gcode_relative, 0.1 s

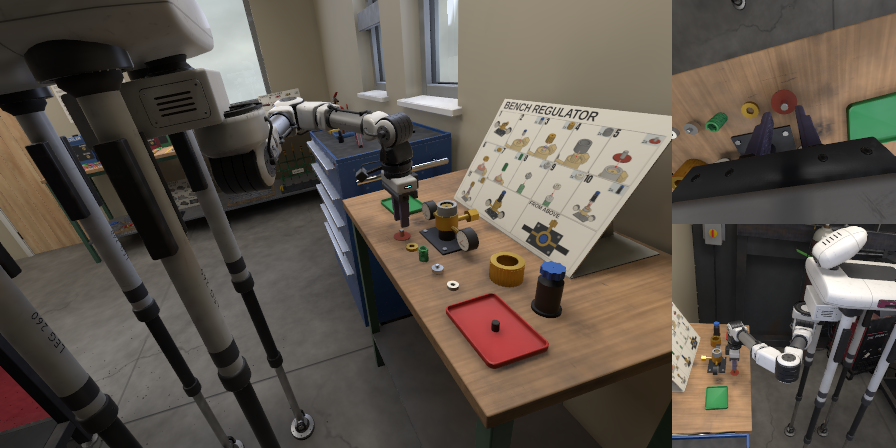R 569 30 905, 0 0 -100, 1 100 0, 31. Base. Camera 309 -633 1282, 12 88 -46, 96 -22 -17

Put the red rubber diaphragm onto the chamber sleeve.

G91 G1 X-0.5 Y0.0 Z-1.2
